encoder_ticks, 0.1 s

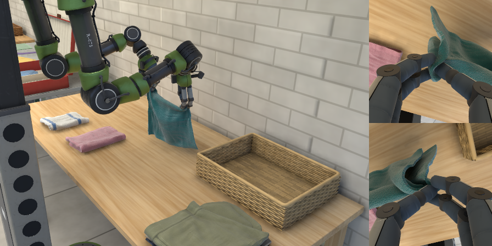R joints 4 1 110 40 -95 108, 502 -179 259, 10 0 -99, -25 -97 -3, 0, tips 0 0 143, 12 9 145, -12 0 145. L joints -12 2 110 32 -85 126, 498 74 259, 7 0 -100, 34 -94 2, 0, tips 0 13 144, 12 -1 145, -12 -2 146. Torso joints 820. Base. Camera -325 -1239 777, 56 72 -41, 79 -61 2
2096,2065,3303,2503,964,3281,0,0,0,143,12,9,145,-12,0,145,1909,2075,3294,2414,1078,3478,0,0,13,144,12,-1,145,-12,-2,146,820,0,0,2048

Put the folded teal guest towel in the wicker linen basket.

2094,2044,3279,2500,1009,3259,0,0,22,129,12,-9,136,-12,-18,135,1909,2055,3271,2410,1122,3462,0,0,-11,131,12,17,135,-12,17,135,820,0,0,2048
